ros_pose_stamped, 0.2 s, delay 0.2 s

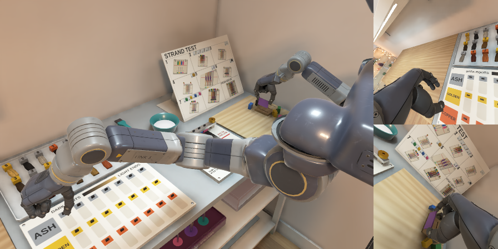R 498 -388 96, 1 -14 -99, 100 2 0, 28, tips 15 16 124, 15 74 125, 6 44 64, -10 42 57, -21 41 52. L 457 525 165, 0 0 -100, -71 -70 0, 36, tips 16 -21 124, 24 -72 126, 6 -72 125, -10 -40 66, -22 -39 60. Base. Camera -43 627 692, 58 -59 -56, -70 -72 3
right_pose: {position: {x: 0.4979, y: -0.3884, z: 0.0964}, orientation: {x: 0.698, y: 0.712, z: -0.048, w: 0.052}}
right_gripper: {position: 0.0276}
right_thumb: {thumb_x: 0.0151, thumb_y: 0.0165, thumb_z: 0.1243}
right_index: {index_x: 0.0152, index_y: 0.0741, index_z: 0.1252}
right_middle: {middle_x: 0.0064, middle_y: 0.0440, middle_z: 0.0638}
right_ring: {ring_x: -0.0097, ring_y: 0.0415, ring_z: 0.0574}
right_little: {little_x: -0.0214, little_y: 0.0405, little_z: 0.0519}
left_pose: {position: {x: 0.4566, y: 0.5248, z: 0.1654}, orientation: {x: 0.923, y: -0.384, z: 0.000, w: 0.003}}
left_gripper: {position: 0.0358}
left_thumb: {thumb_x: 0.0155, thumb_y: -0.0212, thumb_z: 0.1239}
left_index: {index_x: 0.0239, index_y: -0.0717, index_z: 0.1256}
left_middle: {middle_x: 0.0061, middle_y: -0.0723, middle_z: 0.1250}
left_ring: {ring_x: -0.0102, ring_y: -0.0405, ring_z: 0.0658}
left_little: {little_x: -0.0216, little_y: -0.0389, little_z: 0.0596}
base: {forward: 0.0000, left: 0.0000, turn_left: 0.000}

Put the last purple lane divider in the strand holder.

right_pose: {position: {x: 0.4825, y: -0.2788, z: 0.0966}, orientation: {x: 0.701, y: 0.709, z: -0.048, w: 0.051}}
right_gripper: {position: 0.0129}
right_thumb: {thumb_x: 0.0161, thumb_y: 0.0322, thumb_z: 0.1214}
right_index: {index_x: 0.0168, index_y: 0.0594, index_z: 0.1222}
right_middle: {middle_x: 0.0063, middle_y: 0.0450, middle_z: 0.0629}
right_ring: {ring_x: -0.0097, ring_y: 0.0424, ring_z: 0.0558}
right_little: {little_x: -0.0213, little_y: 0.0416, little_z: 0.0516}
left_pose: {position: {x: 0.4567, y: 0.5247, z: 0.1653}, orientation: {x: 0.923, y: -0.384, z: 0.000, w: 0.003}}
left_gripper: {position: 0.0360}
left_thumb: {thumb_x: 0.0155, thumb_y: -0.0213, thumb_z: 0.1240}
left_middle: {middle_x: 0.0059, middle_y: -0.0725, middle_z: 0.1249}
left_ring: {ring_x: -0.0102, ring_y: -0.0407, ring_z: 0.0653}
left_little: {little_x: -0.0209, little_y: -0.0395, little_z: 0.0596}
base: {forward: -0.0001, left: 0.0000, turn_left: 0.000}
